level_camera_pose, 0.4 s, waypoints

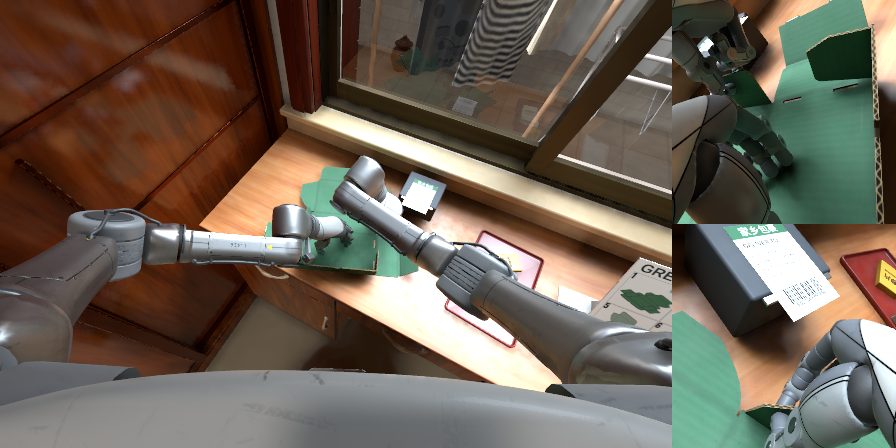R 130 775 498, -23 97 6, 97 23 -8, 0, tips 19 44 122, 20 57 123, 7 48 70, -11 46 61. L -7 797 411, 0 100 1, -88 0 -48, 58, tips 13 -14 134, 25 -89 135, 6 -87 135, -11 -89 131. Base. Head 2 58. Camera 815, 0 85 53, 100 0 0
R533694374477597506597523492000t500500500i500500500m500500500r500500500 L498699353500600501412500452058t500500500i500500500m500500500r500500500 B500500500 E500500

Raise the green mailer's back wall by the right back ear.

R531691365478595521598522503000t504528484i506474480m500500498r500500499 L498701352500600501412500452056t500498501i499501501m500497501r500501500
